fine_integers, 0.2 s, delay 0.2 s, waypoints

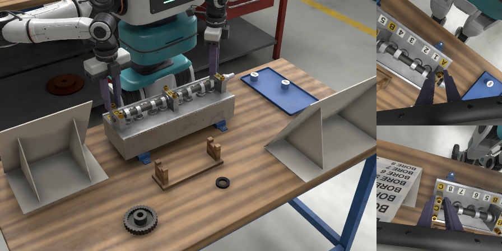R 289 -356 166, 1 0 -100, 1 100 0, 23. L 328 21 167, 0 0 -100, -61 79 0, 22. Base. Camera 1321 -900 995, -61 49 -62, 63 78 0
28857,-35591,16612,109,31358,10,2313,32844,2109,16685,-10116,29722,71,2239,0,0,0

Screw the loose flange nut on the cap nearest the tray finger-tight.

28858,-35610,16579,118,31378,40,13,32837,2079,16781,-10152,29716,79,455,-6,28,2
